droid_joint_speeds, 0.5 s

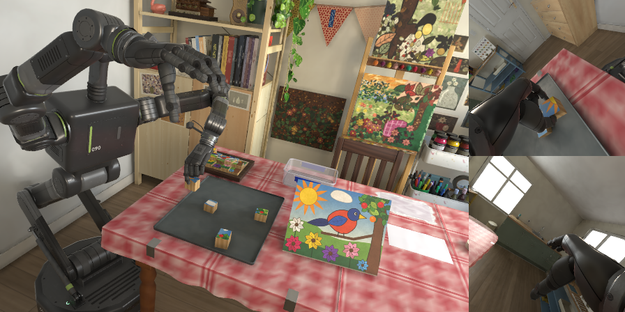R joints 139 26 -92 41 -90 49 -172, 749 -244 552, 63 8 -77, 76 15 63, 96, tips 15 -12 123, 21 106 124, 4 106 125, -13 107 122, -28 104 102. L joints 126 62 -113 121 118 -50 -34, 412 157 110, 1 0 -100, -14 99 0, 20, tips 15 -23 124, 16 -71 125, 7 -45 62, -10 -42 56, -22 -42 51. Torso joints 158. Base. Camera 1106 -657 702, -49 77 -41, 80 58 12

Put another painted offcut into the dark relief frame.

[-0.01, 0.00, 0.00, -0.01, 0.00, 0.00, 0.00, 0.00, 0.000, 0.000, 0.000, 0.000, 0.000, 0.000, 0.000, 0.000, 0.000, 0.000, 0.000, 0.000, 0.000, 0.000, 0.000, 0.02, 0.91, 0.14, -0.07, 0.11, -0.71, -0.65, 0.95, 0.000, 0.000, 0.000, 0.000, 0.000, 0.000, 0.000, 0.000, 0.000, 0.000, 0.000, 0.000, 0.000, 0.000, 0.000, 0.001, 0.000, 0.000, 0.000]
